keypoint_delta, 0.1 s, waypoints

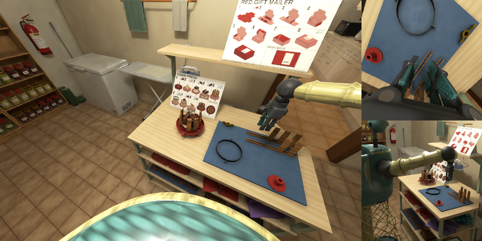R 470 510 486, -1 100 -1, 19 1 98, 26. Base. Camera 711, 0 69 72, 100 0 0

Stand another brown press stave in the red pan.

R595510474495500500509500496 B500500500
